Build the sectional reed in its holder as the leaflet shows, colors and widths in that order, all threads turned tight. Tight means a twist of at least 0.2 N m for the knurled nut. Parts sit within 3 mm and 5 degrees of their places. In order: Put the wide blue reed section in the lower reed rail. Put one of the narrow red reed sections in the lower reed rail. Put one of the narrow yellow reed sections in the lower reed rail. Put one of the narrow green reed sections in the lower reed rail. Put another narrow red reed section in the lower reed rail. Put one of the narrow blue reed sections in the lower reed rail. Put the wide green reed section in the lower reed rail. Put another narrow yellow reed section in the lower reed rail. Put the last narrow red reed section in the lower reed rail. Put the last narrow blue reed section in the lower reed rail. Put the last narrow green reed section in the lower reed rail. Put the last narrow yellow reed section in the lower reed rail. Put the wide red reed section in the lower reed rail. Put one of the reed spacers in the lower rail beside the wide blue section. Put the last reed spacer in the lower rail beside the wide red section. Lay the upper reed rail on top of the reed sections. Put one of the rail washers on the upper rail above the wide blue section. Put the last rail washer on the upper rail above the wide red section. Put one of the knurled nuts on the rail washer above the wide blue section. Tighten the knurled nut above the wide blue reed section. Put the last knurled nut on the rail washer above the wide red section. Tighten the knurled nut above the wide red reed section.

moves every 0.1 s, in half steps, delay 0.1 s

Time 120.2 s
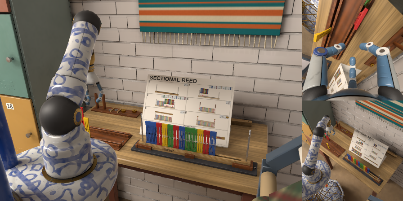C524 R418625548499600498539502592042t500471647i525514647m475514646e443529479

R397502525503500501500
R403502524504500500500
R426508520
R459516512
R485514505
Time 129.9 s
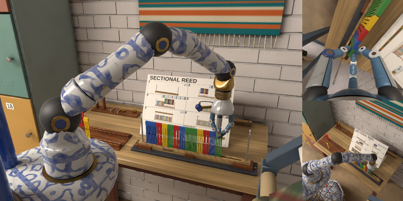C524 R562633472499600495539505592008t500485647i507508644m493508644e501534435

Rt500495499i506502500m495502500
Rt500489500i513505502m488505502
Rt500488500i515506502m485506502
Ri512505502
Rm493503501
hold
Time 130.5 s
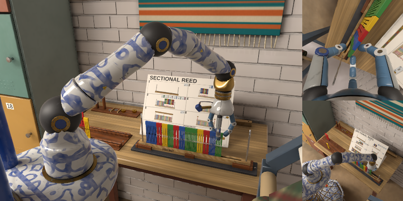C524 R562633472499600495539505592036t500473646i521513646m479513646e501534435

Rt500499500i502501500m498501500
hold
Ri501500500m499500500
hold
R500498500
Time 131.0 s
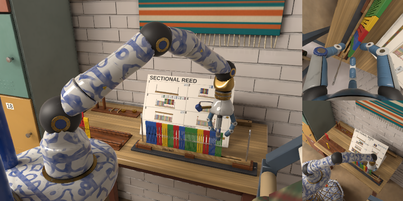C524 R562633472499600495539505592042t500471646i525515647m475515646e501534435

R500486500
R497470499
R481452502
R457446506
R427462513
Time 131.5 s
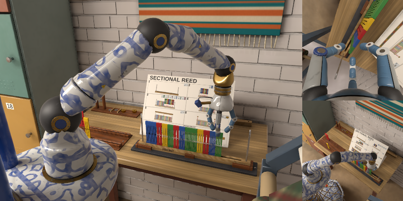C524 R560627472499600496539504592042t500471646i525515647m475515646e499530435

R404488517500500500500
R394500517
R391502516
R391502516
R392502518
